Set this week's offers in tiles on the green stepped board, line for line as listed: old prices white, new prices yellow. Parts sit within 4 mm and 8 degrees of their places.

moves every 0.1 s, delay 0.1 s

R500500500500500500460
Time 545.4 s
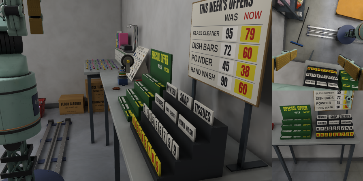C515 R431502383500600500478500598176e371371473

R503501502500499500460
R509503504500497500460
R519508509500492500500
R530512515500487500460
R537515519500484500460
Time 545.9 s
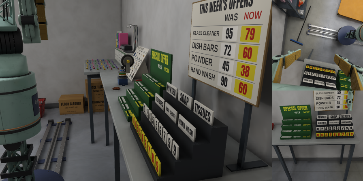C515 R437504385500600500470500595143e373371473

R539515520500482500460
R538514518500482499460
R537514518500481499460
R535514517500481499460
R534513517500481499460
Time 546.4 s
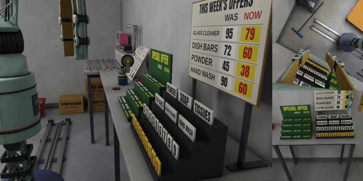C515 R457512395499600500440499580071e385375474

R532512516500481499460
R533513516501481498471
R533513516501482498500
R532512516500482499500
R532512516500481499500
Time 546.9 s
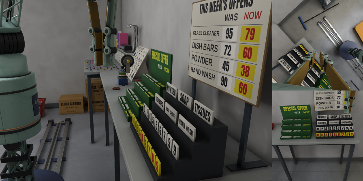C515 R476519405499600500415499552020e398381475

R533513516500481499500
R532513516500481498500
R533513517500481498500
R533513516500482499500
R535514517501481499500
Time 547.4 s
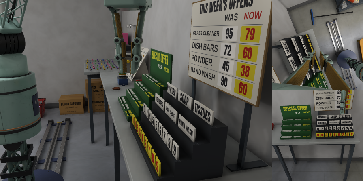C515 R491525413499600500403499523020e408386476

R536516518501481499500
R536517518500481498500
R539520519500482498500
R541524520500482498500
R540529519500486499500
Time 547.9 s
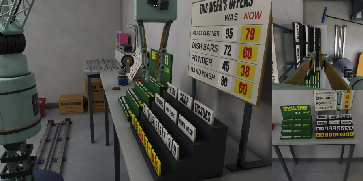C515 R511534422499600500401499489020e421395478

R536532518500492499500
R528533514
R517531509
R508523504
R503516501
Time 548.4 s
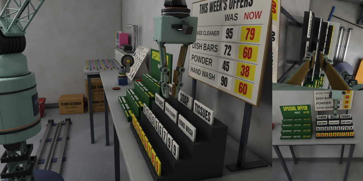C515 R525551430498600500402498478020e436408479

R501508500
hold
hold
R500501500500500499500
R501507500
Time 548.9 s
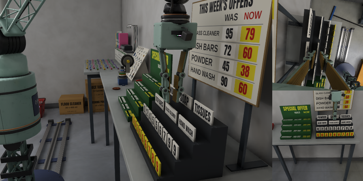C515 R526554430500600500402500479020e437409479

R501514501
R501519501
R501520501
R501516500
R500510500
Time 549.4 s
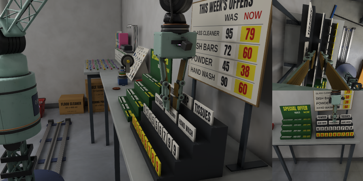C515 R526562430500600500402500479020e439412478

R500503500
hold
hold
R500500500500500499480
hold
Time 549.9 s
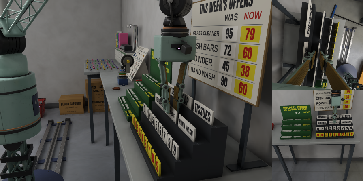C515 R526563430500600500402500479020e440413477

hold
hold
hold
hold
R500498500
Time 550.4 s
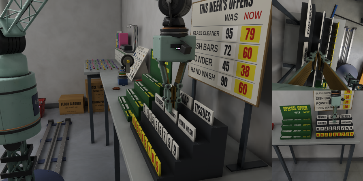C515 R526563430501600500402501479004e440413477

R500493500
R500485500
R500472500
R500463502
R498462509500500501500
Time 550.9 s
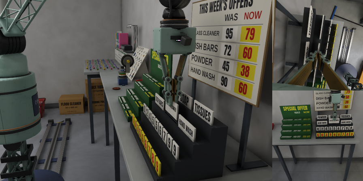C515 R526555430501600500402501479004e438410478

R498468519
R496478535
R493484548
R492490556
R492493557501500500500
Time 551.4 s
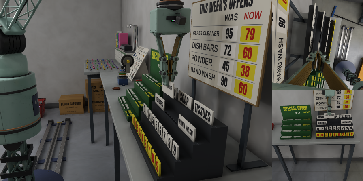C515 R524542446501600499402501479004e431399489

R493494557
R492495557
R492494558
R492495558
R492494558502500500500
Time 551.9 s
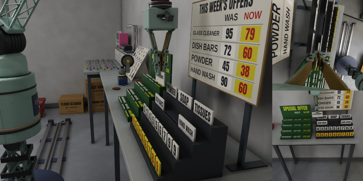C515 R520539477502600498402502479004e426388506

R492494557
R493494557
R493495557
R493495558502500500500
R493494558
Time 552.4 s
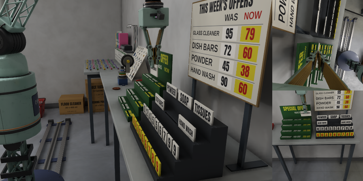C515 R515536507503600499402503479004e421381522

R492495558
R493495557
R493494557
R493495558503500500500
R493498557
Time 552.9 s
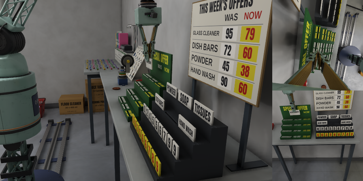C515 R511533540504600499402504479004e415375540

R494501554
R497509544
R499518532
R502526517
R504528506
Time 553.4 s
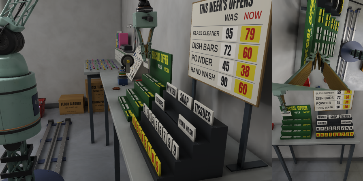C515 R509538560504600500402504479004e415376549

R504523500
R502515500
R500506500
hold
hold
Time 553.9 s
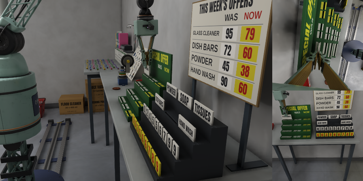C515 R510546560504600501402504479004e422381550

hold
R501501500
R501502499
R500504498
R500505499
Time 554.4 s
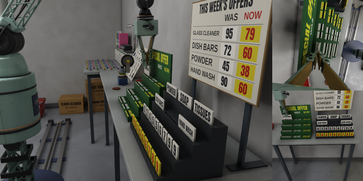C515 R510547560504600501402504479004e422381550

R500505500
R501505500
R500504500
R500504500
R500504500
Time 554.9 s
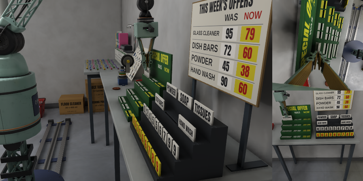C515 R510549560504600501402504479004e424382550

R500505500
R500505500
R500505500
R500504500
R500503500
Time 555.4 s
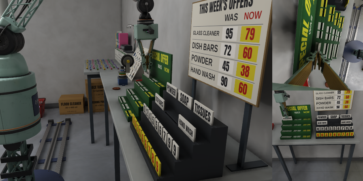C515 R510552560504600501402504479004e425383550

hold
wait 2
R500500500500500500510
R500500500499500500507
hold
R500500500500500500500
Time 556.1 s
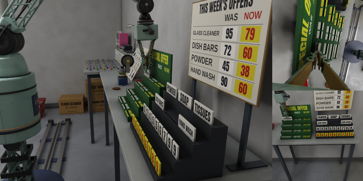C515 R510552560504600500402504479008e425383550

R500499500
R500493500
R500486500
R498476499
R496471498
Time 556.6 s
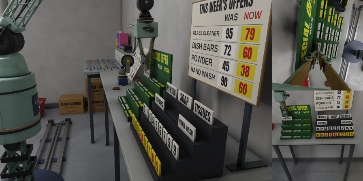C515 R510548560504600501402504479013e423382550

R496473489
R498484478
R501495463
R502502452
R504506444
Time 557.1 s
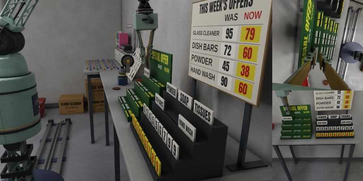C515 R509539546504600501402504479013e417377542

R504508442
R504508443499500501500
R504508443
R504509443
R503508443
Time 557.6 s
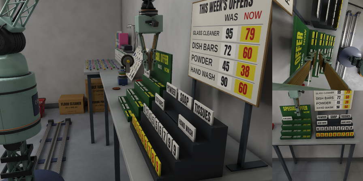C515 R512543519503600502402503479013e421380529

R504508443498500500500
R504508443
R505509443
R504509443
R504508444498500501500
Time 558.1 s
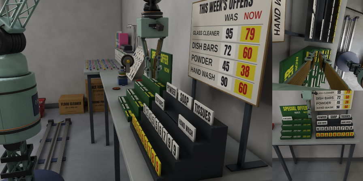C515 R514547489502600502402503479013e425385513

R504509444
R505509443
R504509443
R505508443497501500500
R504509443497501500507
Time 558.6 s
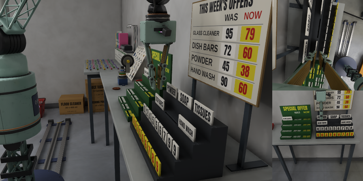C515 R516552456500600502402501479013e430396493

R504509443
R504509443
R505508443
R505508443498500500500
R504509443
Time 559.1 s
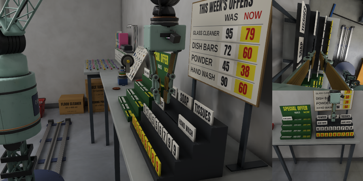C515 R518556426500600502402500479020e433407476

R504510444
R504511446
R504513451
R504516461
R503517472
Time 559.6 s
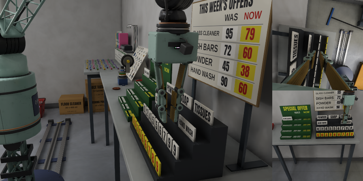C515 R520561402499600502402500479020e436419462

R502515485
R501512495
R501506500
hold
hold
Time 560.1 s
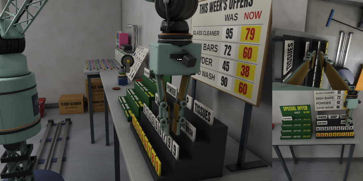C515 R521567396500600501402500479020e437426457

R500500500
R500501500
R500505500
R500510501
R500514501
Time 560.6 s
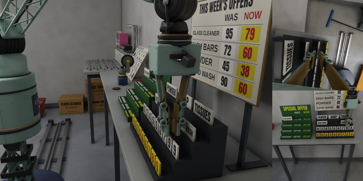C515 R521569396500600500402500479020e438427457

R500515500
R500511500
R500507500
R500502500
hold
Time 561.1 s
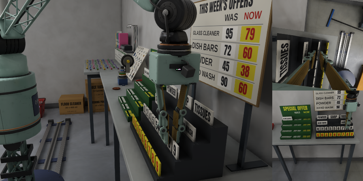C515 R520574396500600500402500479020e439429456

R500501500500500500480
R500500500
hold
hold
hold
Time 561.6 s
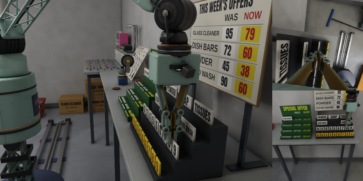C515 R521574396500600500402500479004e439429456

hold
R500499500
R500493500
R500485500
R500473500
R500464502
R500461509
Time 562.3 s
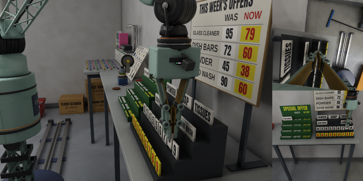C515 R521568396501600500402500479004e437426457

R499466519
R499476534
R498481548
R497486555
R497489557
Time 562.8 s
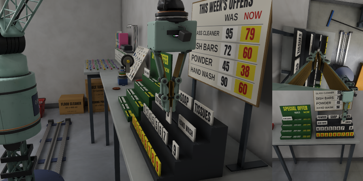C515 R520552412501600499402501479004e432408472

R497491557
R497491557502500500500
R497490557
R497490557
R497491557
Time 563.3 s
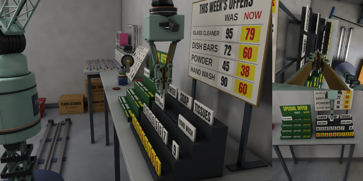C515 R518547439502600498402502479004e429398486

R497491557
R498491557502500500500
R498492557
R497491557502499500500
R497491557
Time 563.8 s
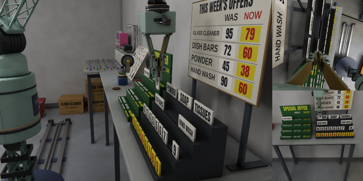C515 R517543469503600498402502479004e425388503

R498490557502500500500
R498491557
R497491557
R497491557502500500500
R498491557
